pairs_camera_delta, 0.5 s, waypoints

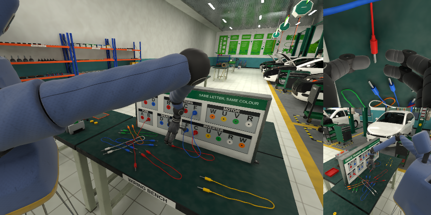R 66 251 1061, -18 89 41, -45 30 -84, 24, tips 0 -24 158, 15 23 160, -15 23 160. Base. Camera 642, 1 -94 -34

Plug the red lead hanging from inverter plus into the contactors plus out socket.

position x=+20 y=+22 z=+6 rotation rx=+0.3 ry=-12.7 rz=-4.3 grip=-1 thumb thumb_x=+0 thumb_y=+0 thumb_z=+0 index index_x=+0 index_y=+0 index_z=+0 middle middle_x=+0 middle_y=+0 middle_z=+0 | base forward=+0 left=+0 turn_left=+0.0
